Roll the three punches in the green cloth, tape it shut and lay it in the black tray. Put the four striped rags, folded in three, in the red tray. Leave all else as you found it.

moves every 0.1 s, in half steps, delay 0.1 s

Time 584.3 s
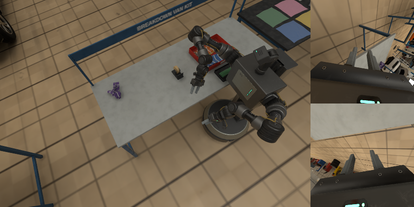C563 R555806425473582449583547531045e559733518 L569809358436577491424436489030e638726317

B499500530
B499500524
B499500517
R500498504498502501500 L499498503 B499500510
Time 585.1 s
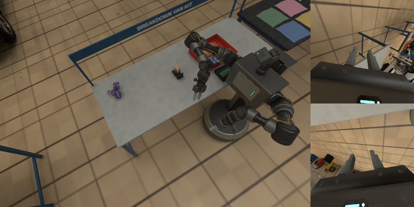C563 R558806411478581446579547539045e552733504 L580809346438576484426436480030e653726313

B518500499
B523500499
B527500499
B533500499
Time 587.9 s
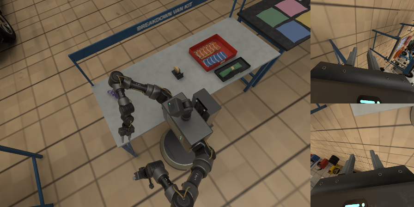C563 R412806326479581446579547540045e405733419 L434809261438577483426436480030e507726229

B565500500
B563500500
B559500501
B556500500
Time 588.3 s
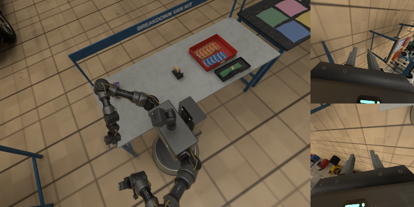C563 R387806312479581446579547540045e381733405 L410809247438577483426436480030e483726215

B552500500
B547500500
B544500501
B538500500
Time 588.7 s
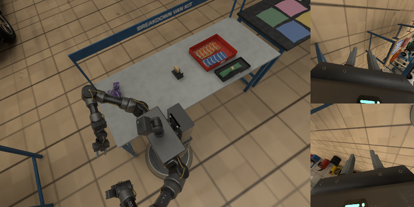C563 R368806301479581446579547540045e361733393 L390809236438577483426436480030e464726203

B534500500
B530500500
B525500500
B520500500
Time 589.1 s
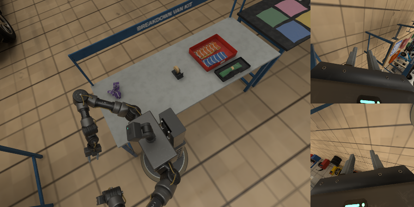C563 R355806293479581446579547540045e349733386 L377809228438577483426436480030e451726196

B514500501
B509500501
B504500500
B501500498
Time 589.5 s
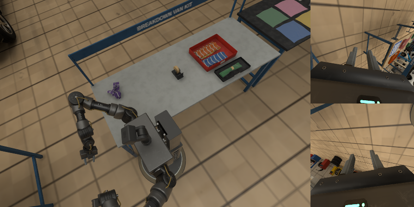C563 R349806290479581446579547540045e343733382 L371809225438577483426436480030e445726192

B500500492
B500500485
B500500477
B500500471
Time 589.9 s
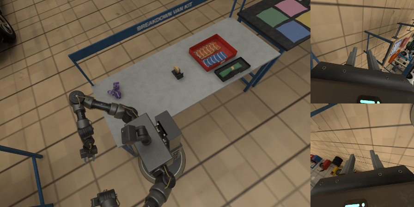C563 R349806292477581446580547538045e344733385 L369809227438577485426436481030e442726193

L499500503 B500500464
B500500458
R499500503 B500500452
L498500501 B500500446
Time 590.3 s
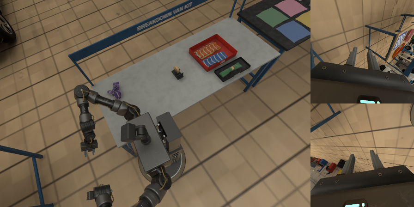C563 R346806305472581449583547530045e351733398 L360809238436577491424436489030e429726197

B500500440
L499498503 B500500436
R501498502 B500500431
B500500427
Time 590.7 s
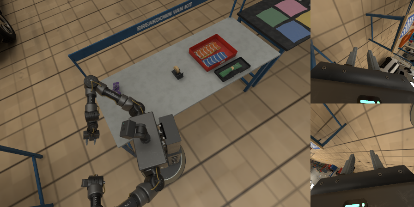C563 R345806327464581454587547515045e366733418 L347809259436577502423436502030e408726206

L501500502500502500500 B500500423
R501500502 B500500420
B500500417
B500500416
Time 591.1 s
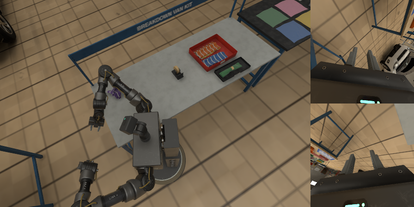C563 R349806356455581463588547495045e390733440 L336809288438577517426436520030e384726223

B500500414
B500500413
B500500412
B500500414
